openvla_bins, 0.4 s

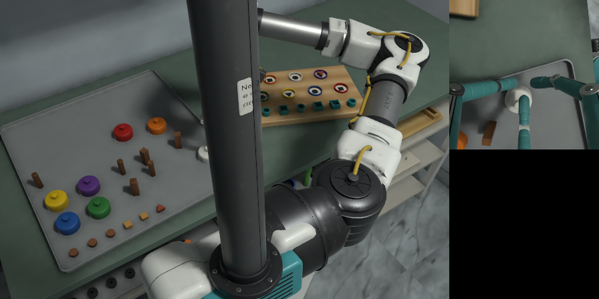R 5 -34 1055, 1 67 74, -23 73 -65, 20, tips 0 -16 200, 14 8 200, -14 8 199. Base. Camera 836, 0 -67 -74

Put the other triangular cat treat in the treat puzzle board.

74 171 90 129 139 142 29 128 128 128 128 128 128 128 128 128 128 128 128
